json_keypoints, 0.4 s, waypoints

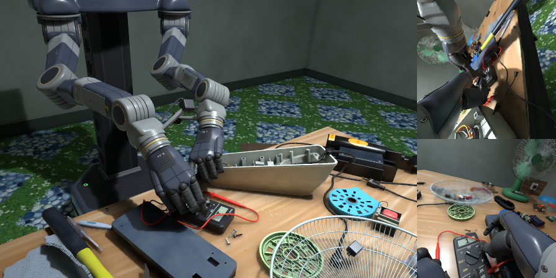R 824 -170 56, 32 35 -88, 93 -29 22, 7, tips 16 31 125, 16 62 125, 6 43 75, -10 40 66, -22 39 59. L 740 -87 19, 40 5 -92, -51 84 -18, 0, tips 32 -78 94, 29 -118 117, 5 -40 64, -10 -38 59, -22 -38 55. Camera 1228 -463 468, -71 53 -46, 58 81 4
{"right": {"points": [785.9, -212.4, 162.0, 811.2, -166.1, 53.4, 836.3, -173.9, 59.2], "thumb": [15.5, 31.0, 124.5], "index": [15.5, 62.2, 125.3], "middle": [6.1, 43.5, 74.8], "ring": [-10.0, 40.0, 65.9], "little": [-21.6, 38.9, 59.5]}, "left": {"points": [692.0, -92.8, 128.9, 734.4, -79.0, 17.0, 744.7, -95.8, 20.7], "thumb": [32.2, -78.2, 94.0], "index": [28.9, -118.5, 116.6], "middle": [5.0, -40.3, 63.8], "ring": [-9.7, -37.8, 59.1], "little": [-22.0, -37.6, 54.5]}}

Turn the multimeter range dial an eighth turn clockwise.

{"right": {"points": [783.6, -210.8, 153.9, 808.7, -164.5, 45.2, 833.8, -172.3, 51.1], "index": [15.4, 62.3, 125.4], "middle": [6.1, 43.3, 74.8], "ring": [-10.1, 39.9, 66.0], "little": [-21.0, 38.9, 60.2]}, "left": {"points": [692.0, -97.7, 115.6, 731.3, -79.1, 3.4, 741.5, -96.1, 5.9], "thumb": [32.8, -78.2, 94.8], "index": [33.1, -93.9, 125.8], "middle": [5.0, -39.9, 64.5], "ring": [-9.4, -37.7, 59.4], "little": [-21.6, -36.9, 54.9]}}
